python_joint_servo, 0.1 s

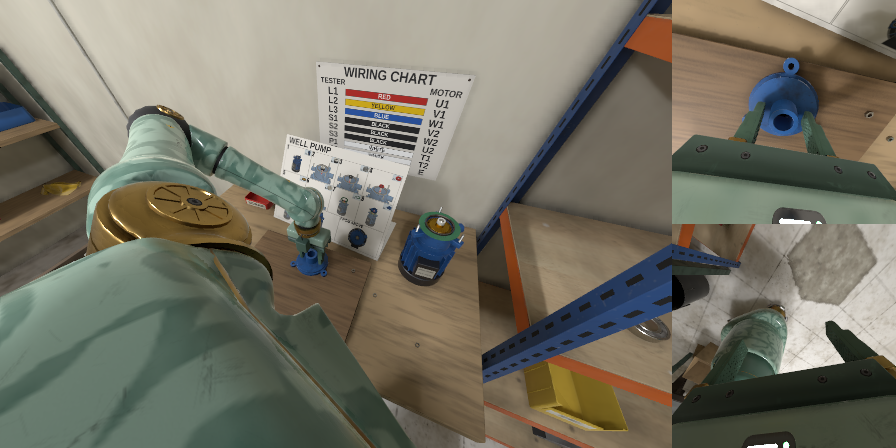R joints -10 43 -19 127 69 -114 81, 258 -288 -13, 0 -1 -100, -12 -99 1, 110. L joints 58 91 -93 120 85 -65 86, 274 436 42, -1 0 -100, 52 -85 0, 52. Torso joints 360. Base. Head 55 46. Camera 104 66 598, 40 57 -72, 82 -57 0
right.servo_j([-0.180, 0.751, -0.330, 2.219, 1.207, -1.983, 1.417])
right.gripper.move(0.110)
left.servo_j([1.013, 1.586, -1.628, 2.103, 1.478, -1.130, 1.501])
left.gripper.move(0.052)
torso.move(0.360)
base.move(0.000, 0.000, 0.000)
head.move(0.961, 0.803)

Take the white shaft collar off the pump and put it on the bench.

right.servo_j([-0.181, 0.752, -0.330, 2.220, 1.206, -1.983, 1.417])
left.servo_j([1.024, 1.608, -1.611, 2.126, 1.506, -1.159, 1.501])
